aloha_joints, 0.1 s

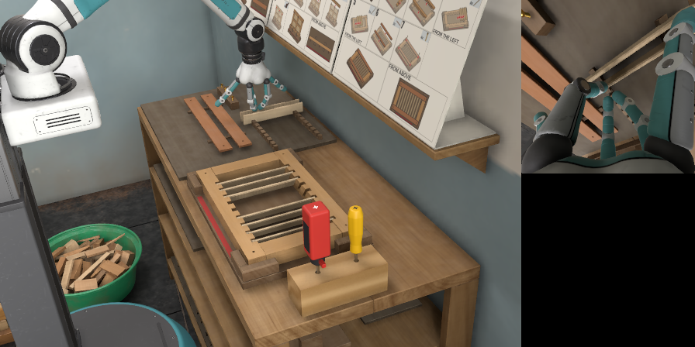R joints -22 60 77 7 40 107, 650 265 78, 2 9 -100, 1 -100 -9, 13, tips 0 -15 147, 109 -35 133, 9 12 146, -8 12 147, -112 -37 130. Torso joints 752. Base. Camera 105 -1463 882, 26 83 -50, 94 -34 -8
[-0.392, 1.055, 1.338, 0.116, 0.695, 1.868, 0.08, 0.000, -0.015, 0.147, 0.109, -0.035, 0.133, 0.009, 0.012, 0.146, -0.008, 0.012, 0.147, -0.112, -0.037, 0.130, 0.752, 0.000, 0.000, 0.000]

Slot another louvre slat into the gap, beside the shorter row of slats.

[-0.392, 1.060, 1.334, 0.116, 0.694, 1.868, 0.08, 0.000, -0.014, 0.146, 0.113, -0.036, 0.129, 0.009, 0.012, 0.146, -0.008, 0.012, 0.147, -0.113, -0.036, 0.129, 0.752, 0.000, 0.000, 0.000]
